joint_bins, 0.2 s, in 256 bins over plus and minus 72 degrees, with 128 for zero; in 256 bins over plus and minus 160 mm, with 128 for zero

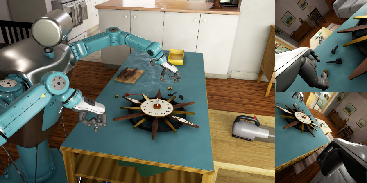R joints 102 76 -49 134 88 -82 33, 499 -264 162, 0 0 -100, 91 42 0, 0, tips 21 44 80, 17 48 125, 6 43 74. L joints 132 60 -114 87 77 -51 39, 705 392 57, 0 1 -100, -100 -8 0, 27, tips 15 -17 107, 16 -76 108, 7 -43 69. Torso joints 50. Base. Camera 772 -872 655, -18 87 -47, 98 21 1

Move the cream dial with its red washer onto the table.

128 128 128 128 128 128 128 0 128 128 128 128 128 128 128 128 128 131 126 132 134 133 125 121 75 128 128 128 128 128 128 128 127 130 128 128 128 128
